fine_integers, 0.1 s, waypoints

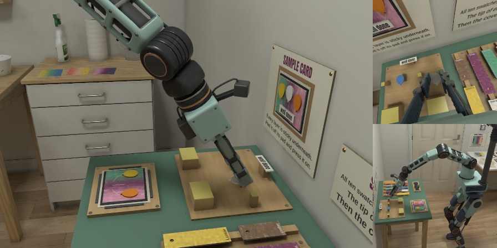R 744 56 80, 51 3 -86, 4 -100 -1, 29. Camera 564 -470 428, 12 90 -41, 99 -13 1
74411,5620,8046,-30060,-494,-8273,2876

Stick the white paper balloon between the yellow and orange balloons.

67516,8486,7940,-30087,-445,-8298,2767
